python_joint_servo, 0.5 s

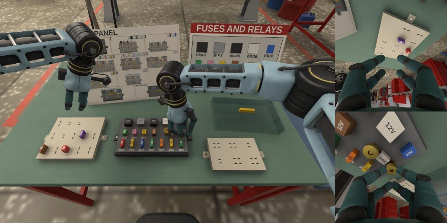R joints 92 17 -101 91 -81 95 -65, 409 -60 71, -20 -23 -95, 75 -66 0, 16, tips 19 -15 130, 19 17 131, -19 7 127, -19 -3 127. L joints 111 44 -115 95 -88 107 -114, 468 313 160, -17 47 -87, -94 -35 0, 25, tips 19 20 131, 19 -21 131, -19 -21 131, -19 20 131. Torso joints 697. Base. Head 0 52. Camera 130 0 541, 62 0 -78, 0 -100 0
right.servo_j([1.601, 0.298, -1.764, 1.596, -1.418, 1.662, -1.129])
right.gripper.move(0.016)
right.move_thumb(0.019, -0.015, 0.130)
right.move_index(0.019, 0.017, 0.131)
right.move_middle(-0.019, 0.007, 0.127)
right.move_ring(-0.019, -0.003, 0.127)
left.servo_j([1.940, 0.766, -2.003, 1.653, -1.528, 1.863, -1.994])
left.gripper.move(0.025)
left.move_thumb(0.019, 0.020, 0.131)
left.move_index(0.019, -0.021, 0.131)
left.move_middle(-0.019, -0.021, 0.131)
left.move_ring(-0.019, 0.020, 0.131)
torso.move(0.697)
base.move(0.000, 0.000, 0.000)
head.move(-0.001, 0.899)

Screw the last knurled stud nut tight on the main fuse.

right.servo_j([1.557, 0.474, -1.723, 1.660, -1.288, 1.413, -0.043])
right.gripper.move(0.001)
right.move_thumb(0.019, 0.013, 0.115)
right.move_index(0.019, -0.025, 0.103)
right.move_middle(-0.019, -0.022, 0.107)
right.move_ring(-0.019, 0.025, 0.106)
left.servo_j([1.934, 0.765, -2.005, 1.651, -1.531, 1.857, -1.993])
left.move_index(0.019, -0.020, 0.131)
torso.move(0.700)
